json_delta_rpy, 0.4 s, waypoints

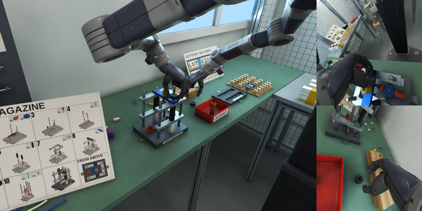R 505 -289 61, 0 0 -100, 53 85 0, 43, tips 15 18 124, 24 76 126, 6 76 125, -10 40 66, -21 39 60. L 383 0 201, 0 1 -100, 77 64 1, 23, tips 16 -29 124, 24 -66 125, 6 -67 125, -10 -41 60, -21 -40 54. Base. Camera -126 557 608, 62 -58 -52, -66 -75 5

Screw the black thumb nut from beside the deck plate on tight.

{"right": {"position": {"x": -0.3, "y": -0.8, "z": 0.0}, "thumb": {"thumb_x": 0.1, "thumb_y": -0.2, "thumb_z": 0.0}, "middle": {"middle_x": 0.0, "middle_y": 0.1, "middle_z": 0.0}, "ring": {"ring_x": 0.0, "ring_y": 0.0, "ring_z": 0.2}, "little": {"little_x": 0.7, "little_y": 0.7, "little_z": -0.5}}, "left": {"position": {"x": -0.7, "y": -2.4, "z": 2.4}, "rotation": {"roll": -0.5, "pitch": 0.1, "yaw": -51.4}, "grip": 0.09, "thumb": {"thumb_x": -2.2, "thumb_y": -7.7, "thumb_z": -2.0}, "index": {"index_x": -1.0, "index_y": 4.0, "index_z": -1.0}, "middle": {"middle_x": 0.7, "middle_y": 3.2, "middle_z": -0.6}, "ring": {"ring_x": 0.0, "ring_y": -0.7, "ring_z": -2.6}, "little": {"little_x": -0.3, "little_y": -1.0, "little_z": -3.1}}, "base": {"forward": 0.0, "left": -0.1, "turn_left": 0.0}}
